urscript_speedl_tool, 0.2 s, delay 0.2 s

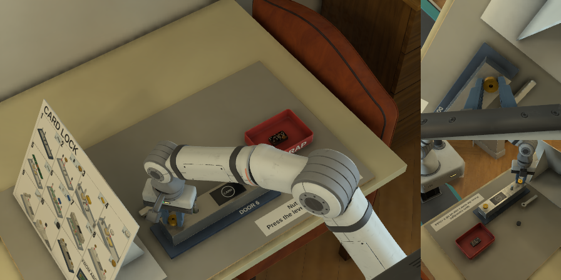R -131 1385 851, 0 100 -1, -97 0 24, 24. Camera 2261, -3 79 62, 100 3 0

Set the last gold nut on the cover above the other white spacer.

speedl(in_tool([0.002, -0.003, -0.004, -0.01, -0.01, 2.23]), a=5)
rq_move(222)
